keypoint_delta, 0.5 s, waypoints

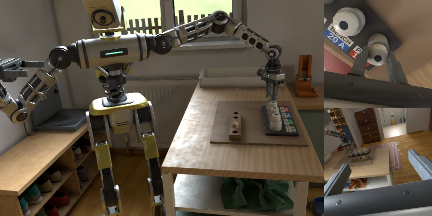R -460 211 1018, 99 7 -11, -11 1 -99, 110. L 477 511 1364, 0 100 0, -33 0 94, 34. Base. Camera 599, -3 36 93, 100 9 0

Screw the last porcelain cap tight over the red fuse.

R500500500500500500500500500 L500500501496500512505500488 B500500500
